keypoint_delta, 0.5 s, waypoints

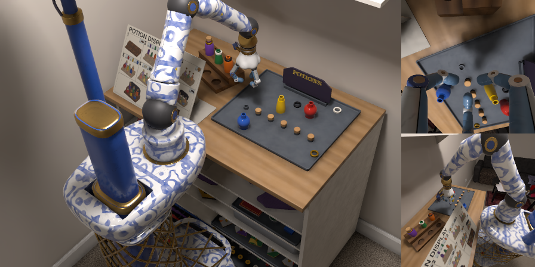R 95 1285 1544, 0 100 2, 100 0 -2, 36, tips 0 -26 132, 22 13 133, -23 13 132. Base. Camera 1409, -5 71 70, 100 7 0

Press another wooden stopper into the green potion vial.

R530556443496499506504499491t500501500i500500500m500500500 B500500500
